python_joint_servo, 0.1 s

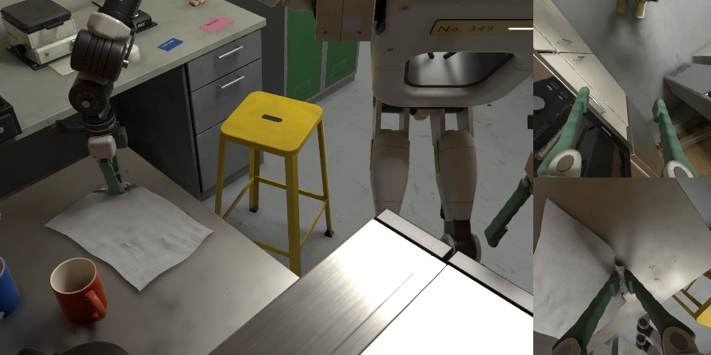R joints 39 117 -52 97 -42 22 -7, 290 -771 874, 2 0 -100, -99 -16 -2, 2. L joints 151 -4 -107 73 -81 32 165, 591 -3 1054, 0 0 -100, 0 100 0, 124. Torso joints 377. Camera 1190 -400 1701, -75 -3 -66, -3 100 -1
right.servo_j([0.687, 2.042, -0.914, 1.696, -0.736, 0.381, -0.116])
right.gripper.move(0.002)
left.servo_j([2.629, -0.066, -1.867, 1.271, -1.410, 0.567, 2.880])
left.gripper.move(0.124)
torso.move(0.377)

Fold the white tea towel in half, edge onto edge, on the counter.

right.servo_j([0.684, 2.036, -0.912, 1.691, -0.736, 0.379, -0.116])
right.gripper.move(0.003)
left.servo_j([2.629, -0.069, -1.869, 1.267, -1.411, 0.569, 2.878])
